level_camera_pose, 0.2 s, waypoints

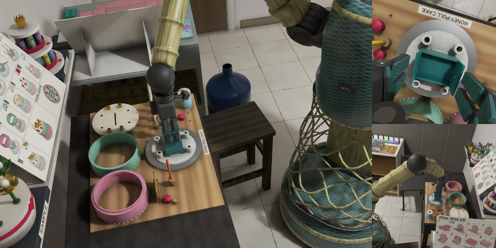R -165 997 1013, -1 100 1, 15 2 -99, 88. Camera 1104, -8 69 72, 99 11 0
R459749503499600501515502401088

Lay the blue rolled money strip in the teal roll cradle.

R461746508492599507499507400068
